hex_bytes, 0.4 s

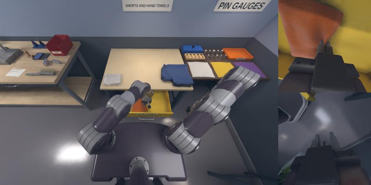R 416 786 253, 0 100 -2, 55 2 83, 35. L 57 900 417, -13 99 0, 99 13 1, 9. Base. Head 0 58. Camera 1592, 0 85 53, 100 0 0

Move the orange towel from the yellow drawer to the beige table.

800800800800800800A168066FB6A9800800800EE9800800800800800
